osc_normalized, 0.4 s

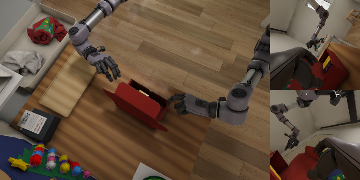R 467 -133 176, 41 83 -39, -15 48 87, 55, tips 15 12 124, 24 82 125, 5 82 126, -11 40 66, -27 37 59. L 423 153 128, 45 -45 -77, 6 88 -47, 52, tips 15 -14 125, 24 -81 125, 5 -81 125, -11 -40 66, -27 -38 59. Base. Camera 662 139 890, -26 -22 -94, -56 83 -3

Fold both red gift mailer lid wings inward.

[0.031, -0.068, -0.118, -0.650, -0.316, 0.022, -0.16, 0.000, 0.000, 0.000, 0.000, 0.000, 0.000, 0.000, 0.000, 0.000, 0.000, 0.000, 0.000, 0.000, 0.000, 0.000, 0.148, 0.098, 0.105, 0.152, -0.274, -0.172, -0.17, 0.000, 0.000, 0.000, 0.000, 0.000, 0.000, 0.000, 0.000, 0.000, 0.000, 0.000, 0.000, 0.000, 0.000, 0.000, 0.000, 0.000, 0.000]
